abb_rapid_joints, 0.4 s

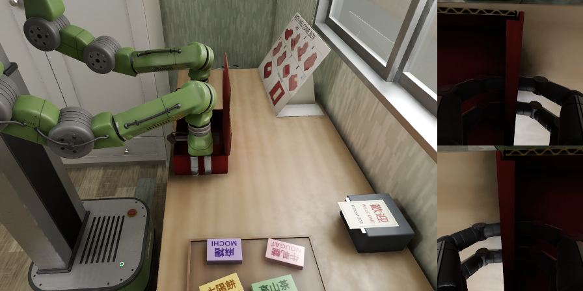R joints -12 -8 47 66 131 133 54, 488 -110 18, 0 0 -100, 1 100 0, 5, tips 18 -12 127, 18 10 127, -18 9 128, -18 -13 122. L joints -10 -16 70 44 42 -121 -39, 491 128 19, 0 0 -100, 1 100 0, 6, tips 19 11 126, 18 -11 126, -18 -11 126, -18 11 127. Torso joints 652. Base. Camera 499 -740 646, 5 76 -65, 100 -6 0
T_ROB_R: MoveAbsJ [-11.9,-7.6,46.6,66.2,131.3,132.8,53.6], vmax, fine, tool0;
T_ROB_R: g_MoveTo 5.4;
T_ROB_R: Set_thumb [18.0,-11.8,126.8];
T_ROB_R: Set_index [18.4,9.6,127.2];
T_ROB_R: Set_middle [-18.4,9.0,128.1];
T_ROB_R: Set_ring [-18.4,-13.1,122.4];
T_ROB_L: MoveAbsJ [-9.6,-16.1,69.5,44.4,41.7,-121.4,-39.3], vmax, fine, tool0;
T_ROB_L: g_MoveTo 5.8;
T_ROB_L: Set_thumb [18.5,10.8,125.8];
T_ROB_L: Set_index [18.4,-10.9,125.6];
T_ROB_L: Set_middle [-18.4,-11.3,125.6];
T_ROB_L: Set_ring [-18.4,10.5,126.9];
Set_torso [652.0];
Set_base [0.0,0.0,0.0];

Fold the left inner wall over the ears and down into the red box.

T_ROB_R: MoveAbsJ [-12.0,-7.2,46.0,65.8,131.6,132.2,54.0], vmax, fine, tool0;
T_ROB_R: g_MoveTo 0.0;
T_ROB_R: Set_thumb [18.8,-2.1,120.8];
T_ROB_R: Set_index [18.4,-2.5,120.2];
T_ROB_R: Set_middle [-18.4,-2.2,122.9];
T_ROB_R: Set_ring [-18.4,-5.0,117.7];
T_ROB_L: MoveAbsJ [-9.7,-15.5,68.2,44.2,41.1,-120.1,-40.0], vmax, fine, tool0;
T_ROB_L: g_MoveTo 0.0;
T_ROB_L: Set_thumb [18.5,6.7,123.0];
T_ROB_L: Set_index [18.4,-1.1,120.5];
T_ROB_L: Set_middle [-18.4,-2.3,120.4];
T_ROB_L: Set_ring [-18.4,-5.4,116.7];
Set_base [0.2,0.0,0.0];
